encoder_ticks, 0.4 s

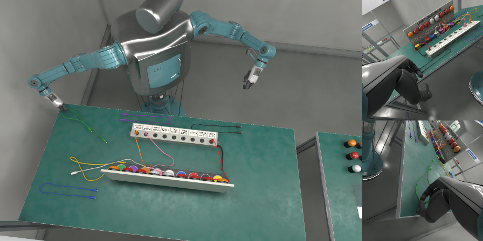R joints -44 22 86 58 86 -94 -118, -95 -617 20, 4 -8 -100, 94 33 1, 0, tips 17 39 108, 19 54 109, 7 45 64. L joints -2 58 22 105 93 -86 -29, 367 402 189, -17 -20 -97, -77 64 0, 10, tips 18 -29 106, 18 -65 107, 6 -44 74. Torso joints 353. Base. Camera 818 -320 1293, -35 23 -91, 49 87 3
1552,2301,3032,2709,3032,979,703,0,17,39,108,19,54,109,7,45,64,2026,2703,2294,3240,3108,1073,1717,10,18,-29,106,18,-65,107,6,-44,74,353,0,0,2048

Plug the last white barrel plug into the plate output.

1553,2301,3032,2709,3032,979,703,41,14,9,118,15,85,118,6,44,74,2026,2703,2293,3240,3108,1073,1717,10,18,-29,106,17,-65,107,6,-44,74,353,0,0,2048
